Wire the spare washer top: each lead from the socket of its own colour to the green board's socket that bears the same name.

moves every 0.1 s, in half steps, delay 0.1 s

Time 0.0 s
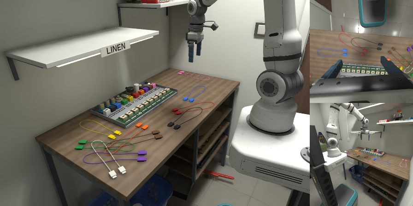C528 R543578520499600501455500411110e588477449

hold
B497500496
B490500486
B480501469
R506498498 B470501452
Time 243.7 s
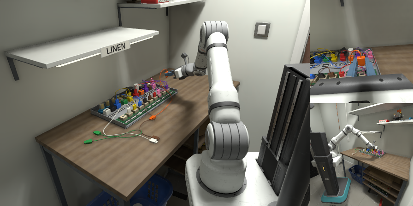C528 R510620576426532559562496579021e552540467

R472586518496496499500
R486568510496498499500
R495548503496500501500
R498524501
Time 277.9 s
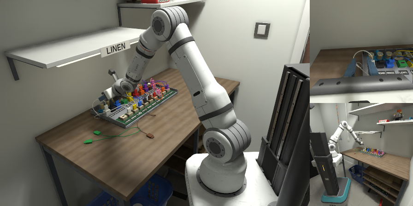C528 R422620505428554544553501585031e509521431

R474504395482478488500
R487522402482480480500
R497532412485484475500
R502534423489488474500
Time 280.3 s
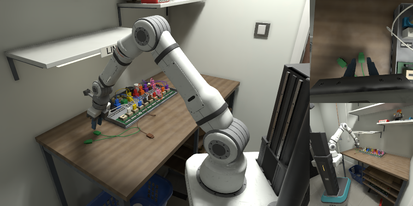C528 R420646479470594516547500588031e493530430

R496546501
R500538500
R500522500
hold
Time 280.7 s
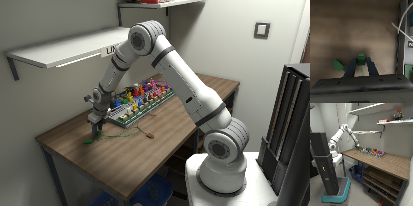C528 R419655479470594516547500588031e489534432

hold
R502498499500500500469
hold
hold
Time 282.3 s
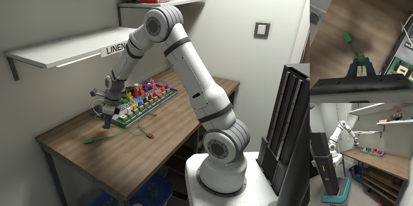C528 R438640471472596500498500600021e506521427

R573472487499444496500
R575474493501444498500
R574478497499444498500
R573482503499444498500
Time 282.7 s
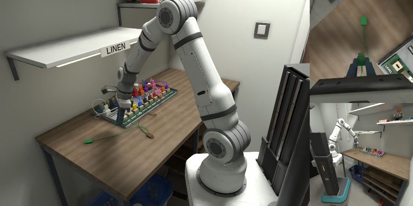C528 R454635469476597489458500591021e515516426

R574486507500444500500
R573488510498444501500
R574492514498444501500
R571496518498444501500
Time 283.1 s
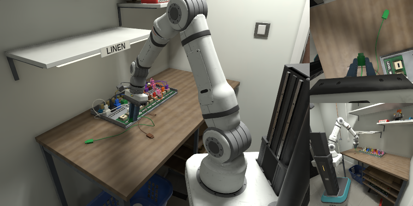C528 R470632472482596480425500566021e521514427

R570498521498444501500
R568502523498444501500
R567506528498444501500
R566508532496444501500
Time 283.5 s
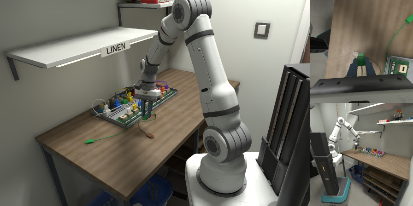C528 R485633477491596473404500529021e525515432

R564510533496444499500
R563514535498444499500
R560516538498444501500
R559518542498444501500
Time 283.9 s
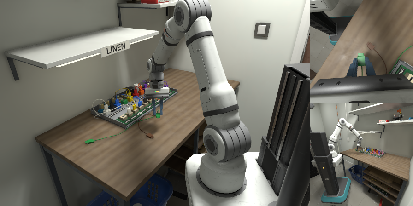C528 R499635484503595470401500487021e526519439

R557522543498444499500
R555524543498446499500
R553526546499446498500
R552528548499444498500
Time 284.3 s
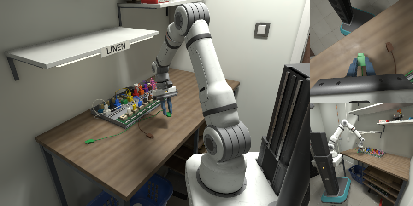C528 R510640493515595471412500453021e527522444

R550532549499444498500
R551536551499444498500
R548538549499446498500
R541538545500454500500
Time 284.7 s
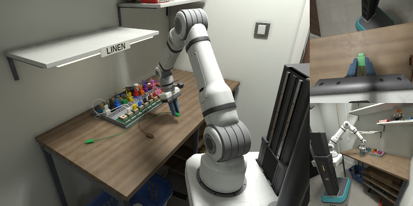C528 R521647503527594479439500421021e527527451

R533536539500462500500
R523532525500472500500
R514526515500484500500
R506514507500492500500
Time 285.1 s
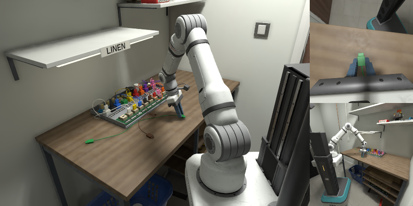C528 R528655511531594486461499408021e528533458

hold
hold
R499500498
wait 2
R500500500500500500510
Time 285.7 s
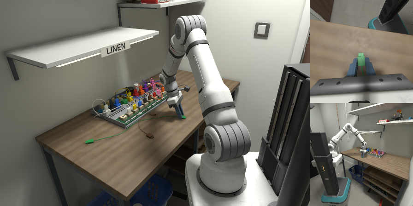C528 R528656511531594487462500407021e528533458

hold
hold
hold
R496488501502500499500
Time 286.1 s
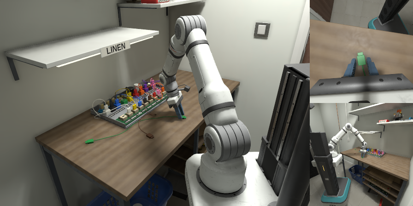C528 R528656511531594487463500407031e528533458

R493470504506500500500
R489446505511500503500
R487424506516502504500
R488432485515518500500
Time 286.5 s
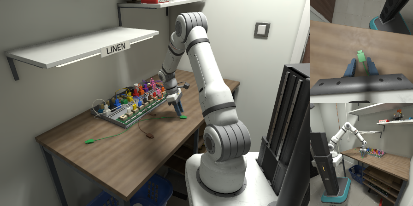C528 R526648512530595493462505407031e529526451

R492466446511546495500
R493494425510566489500
R492502430511572487500
R490502439514572484500
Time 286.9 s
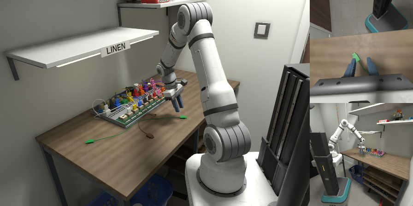C528 R524641503531595491438514423031e529522445

R490502445516570483500
R488502447518568481500
R487502452518568481500
R486502454520568480500
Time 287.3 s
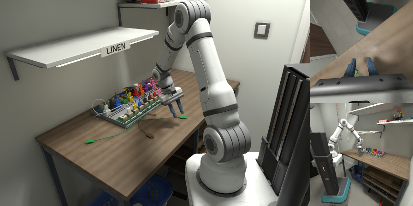C528 R522642489537591484409532473031e525520441

R486500456522568480500
R486500456523568477500
R485500458522566475500
R483502459522566475500
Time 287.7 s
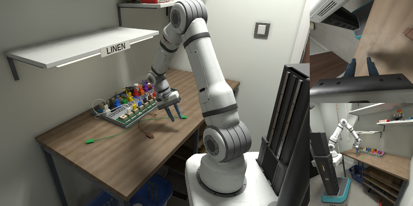C528 R518642479542588478415546525031e522520439

R481502459524566475500
R479500460526564474500
R476500463528562472500
R470500466530562471500
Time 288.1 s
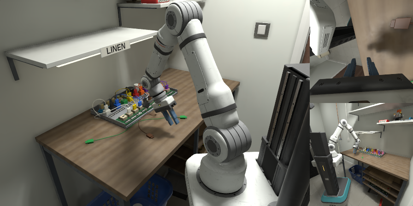C528 R514642471547584473448551569031e517521437

R465500470532560471500
R460498475534560472500
R454498483537560474500
R447498495539558475500
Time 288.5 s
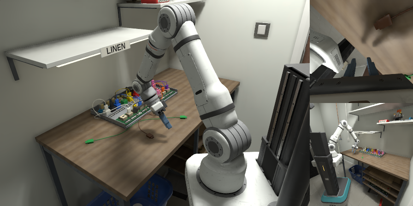C528 R506642464551581471495537593031e511522436

R441498505539556477500
R436502517539552482500
R434506526534544487500
R443512527523528494500
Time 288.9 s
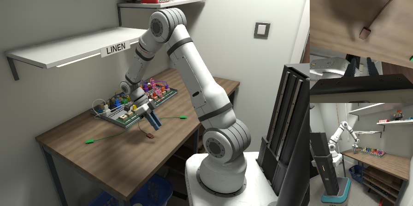C528 R493642466552581473537508593031e504527437

R461520523
R479518514504502501500
R491510506
hold
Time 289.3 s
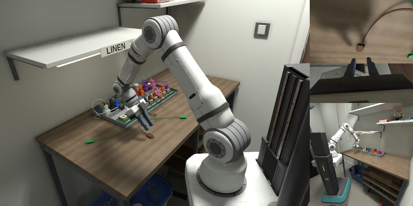C528 R485645471551582474545500589031e500531439

hold
R500522500500502500506
R499542498500506500500
R500550500
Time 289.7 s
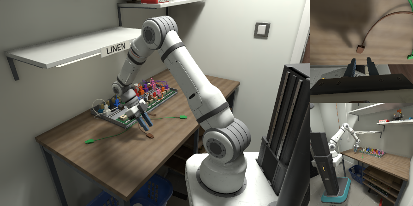C528 R485649470551582474546500589033e499533441

R500544500
R500526500
hold
hold
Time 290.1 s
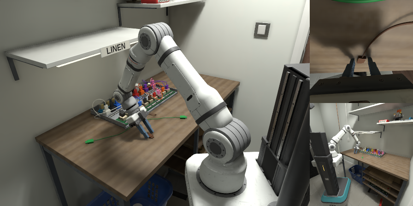C528 R485656471551582473547500588037e497537444

R500498500500500500463
hold
hold
hold
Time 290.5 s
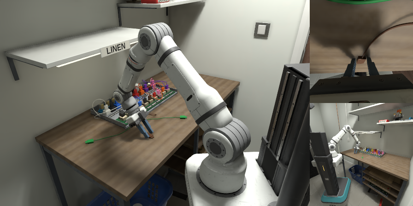C528 R485656471551582473547500588023e497537444

hold
hold
hold
hold
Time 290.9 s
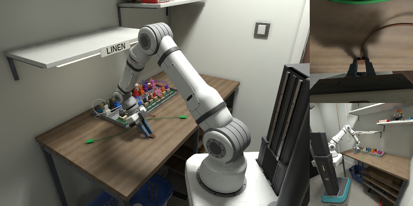C528 R485656471551582473547500588021e497537444

R500480500503500503500
R502456499505500505500
R510430497508502508500
R520416499509504512500
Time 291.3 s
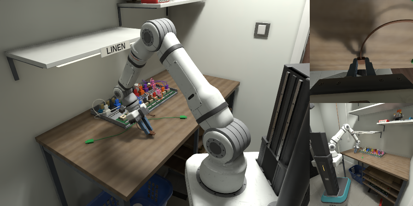C528 R486648470547585476548498588021e502530439

R548414500505514519500
R571422510499526527500
R569438544496534540500
R555452576497538550500
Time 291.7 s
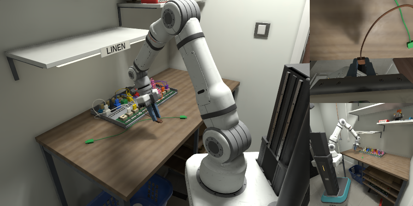C528 R498631474524593471561509579021e522516432

R535466602501534560500
R522476616509530564500
R510484626521526565500
R504486633533522562500
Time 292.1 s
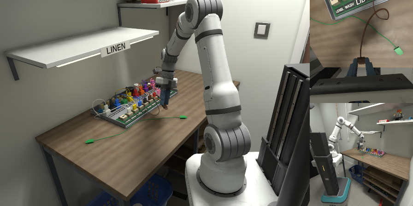C528 R504625495479594474568533566021e534515436

R501488638545520552500
R498490641552520540500
R496492640553516527500
R493492638548514518500
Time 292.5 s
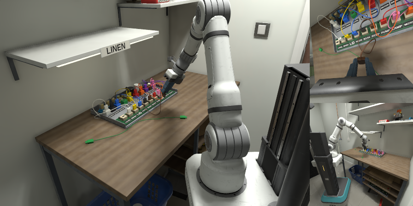C528 R505622525446584510565534568021e543518443

R491494637538510511500
R490496633531506506500
R485498630524502504500
R478498630521500503500
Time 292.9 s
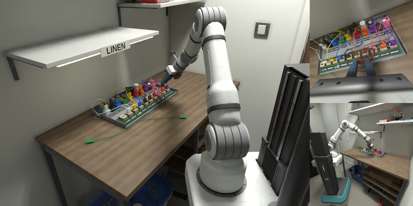C528 R504620554441573534567521571021e544526454

R472498629523498502500
R468498628523498502500
R456500623525496502500
R444504616525494502500
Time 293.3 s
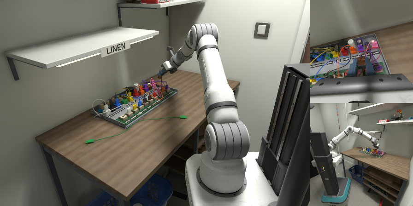C528 R498619585439565546566508575021e542547472

R425520598523492502500
R415540576519490503500
R429564546
R456580520502496501500
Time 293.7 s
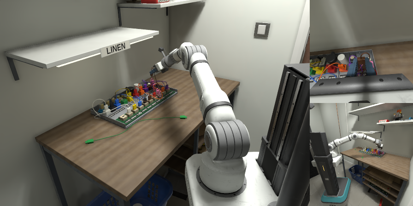C528 R486624602436558551562499579021e537565482

R476570504
R487554499498498501500
R493528498
R498510499498500499500
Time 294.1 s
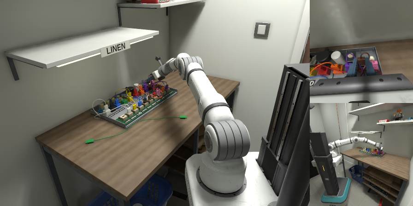C528 R482638603435558549561500580021e534579486

hold
hold
hold
hold
R498500499
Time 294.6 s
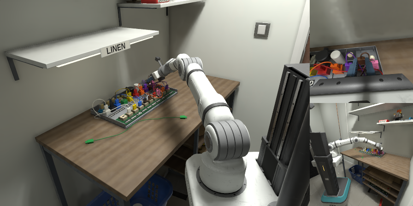C528 R482638603436559549561500579021e534579486

hold
hold
R500500500
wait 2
R494500508501500502500
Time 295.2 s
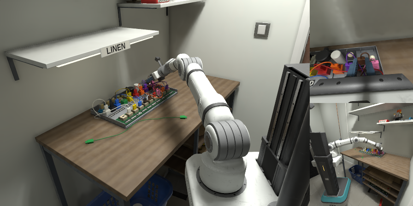C528 R481638603436559549561500580021e533579486

R489500513503500503500
R490506509
R495508503
R500510500
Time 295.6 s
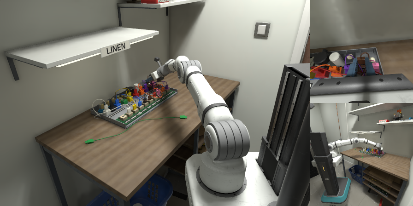C528 R480639605435557550561500580021e533583486

R504512499
R509508494
R512502491
R513500488
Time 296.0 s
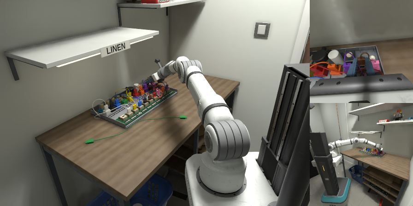C528 R481641604435557550561500580021e534581486

R512500491
hold
R500500500
R499500502
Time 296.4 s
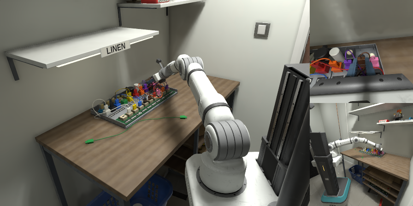C528 R482641602435557550561500580021e534579486

hold
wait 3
R500502500
R500506500
R500508500
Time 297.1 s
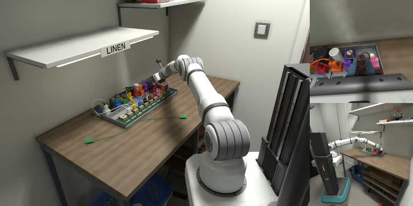C528 R482641603435557550561500580021e534580486

R498512499
R498518499
R498526501
R498534501
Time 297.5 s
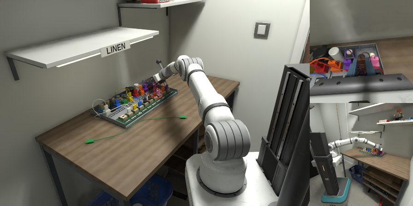C528 R482642602434556550561500580021e534581486

R498536501
R498536501
R498526501
R500514500
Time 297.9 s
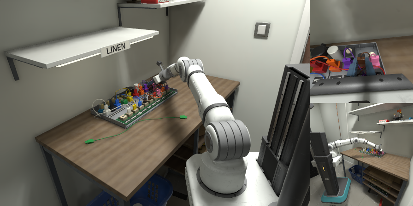C528 R482644603434555551561500580021e534582486

R500500500
R500498500
hold
hold
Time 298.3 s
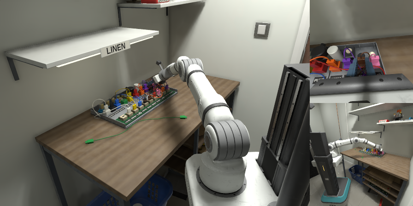C528 R482643603435557550561500579021e534581486

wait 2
R500496500
hold
R502496499
hold
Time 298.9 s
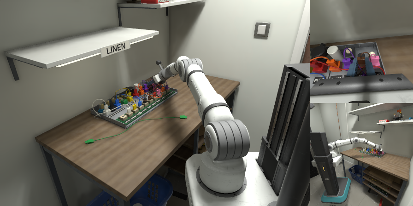C528 R482643603435557550561500579021e534581486

hold
R502496499501500502510
hold
R502496499500500500500
hold
